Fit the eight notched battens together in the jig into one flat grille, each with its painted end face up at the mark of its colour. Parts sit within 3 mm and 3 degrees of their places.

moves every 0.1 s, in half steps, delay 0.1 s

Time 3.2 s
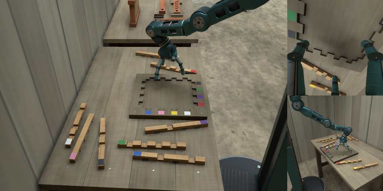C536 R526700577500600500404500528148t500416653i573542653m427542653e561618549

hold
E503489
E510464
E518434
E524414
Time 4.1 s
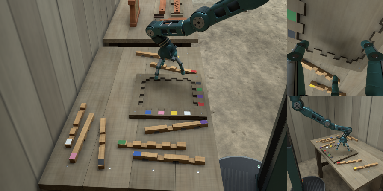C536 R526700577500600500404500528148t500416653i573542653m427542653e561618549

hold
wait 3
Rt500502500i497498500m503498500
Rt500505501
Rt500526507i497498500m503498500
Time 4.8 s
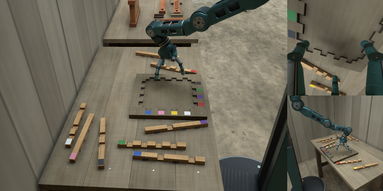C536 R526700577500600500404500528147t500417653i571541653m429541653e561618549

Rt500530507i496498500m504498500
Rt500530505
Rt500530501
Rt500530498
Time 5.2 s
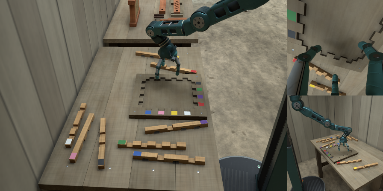C536 R526700577500600500404500528118t500451660i566538653m434538653e561618549

Rt500524496
Rt500515496
Rt500510495
Rt500507496
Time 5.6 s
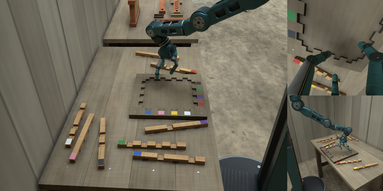C536 R526700577500600500404500528098t500481656i566538653m434538653e561618549

hold
R498500499
R490500495501504502500
R479498485504508505500
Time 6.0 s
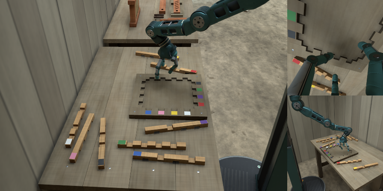C536 R525700576500600500404500528094t500486653i566538653m434538653e561618549

R464498469504516507500
R449500448503524510500
R436498425501532512500
R433498405500538513500
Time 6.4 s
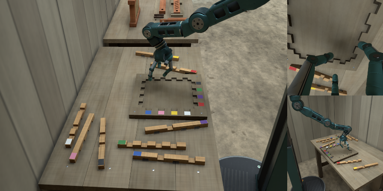C536 R516699568494600503409493542094t500486653i566538653m434538653e559618546

R435498392498542509500
R439498385496542507500
R448496380493542506500
R455498376493542504500
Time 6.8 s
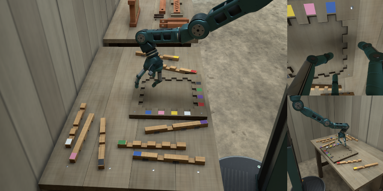C536 R502699544489599505427489567094t500486653i566538653m434538653e556620535

R464498371492542502500
R472498369492542500500
R479498366493542498500
R485498365495542497500
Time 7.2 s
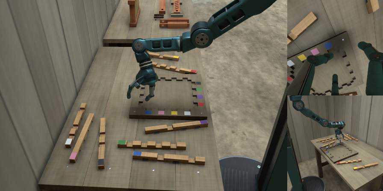C536 R495698515490599503452492587094t500486653i566538653m434538653e556624522

R497498363495542497500
R506498363496542495500
R512498365498542494500
R517498372499540496500
